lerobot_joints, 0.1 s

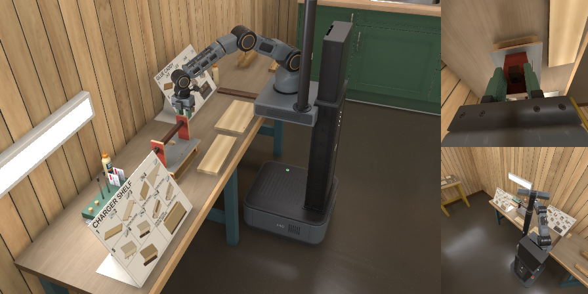R joints -52 51 64 1 64 -37, 421 463 195, -1 2 -100, -100 2 1, 32. Torso joints 561. Base. Camera -458 1923 1305, 34 -71 -61, -91 -40 -5
{"j1.pos": -51.7, "j2.pos": 51.0, "j3.pos": 64.3, "j4.pos": 1.0, "j5.pos": 64.3, "j6.pos": -37.4, "grip.pos": 35, "t1.pos": 560.9, "forward.pos": 0.0, "left.pos": 0.0, "turn_left.pos": 0.0}

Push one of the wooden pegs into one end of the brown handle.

{"j1.pos": -51.7, "j2.pos": 49.4, "j3.pos": 63.2, "j4.pos": 0.9, "j5.pos": 67.0, "j6.pos": -37.5, "grip.pos": 35, "t1.pos": 560.9, "forward.pos": -0.1, "left.pos": 0.0, "turn_left.pos": 0.0}
